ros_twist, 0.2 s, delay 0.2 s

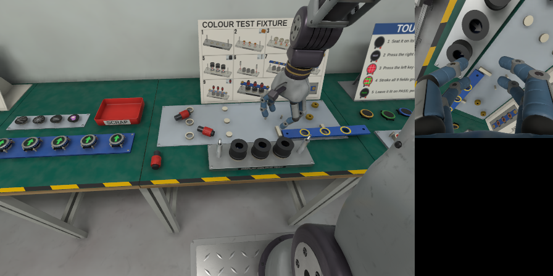R 698 -61 143, 3 -1 -100, 79 61 2, 47, tips 18 -31 146, 18 31 147, -18 31 147, -18 -31 147. Base. Head -4 51. Camera 298 185 546, 63 -4 -78, -7 -100 0

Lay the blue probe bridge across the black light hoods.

twist: {linear: {x: 0.039, y: -0.245, z: -0.013}, angular: {x: -0.04, y: -0.03, z: -0.93}}
gripper: {position: 0.047}
thumb: {thumb_x: 0.000, thumb_y: 0.000, thumb_z: 0.000}
index: {index_x: 0.000, index_y: 0.000, index_z: 0.000}
middle: {middle_x: 0.000, middle_y: 0.000, middle_z: 0.000}
ring: {ring_x: 0.000, ring_y: 0.000, ring_z: 0.000}
cmd_vel: {linear: {x: 0.000, y: 0.000}, angular: {z: 0.00}}
head: {pan: 0.00, tilt: 0.00}
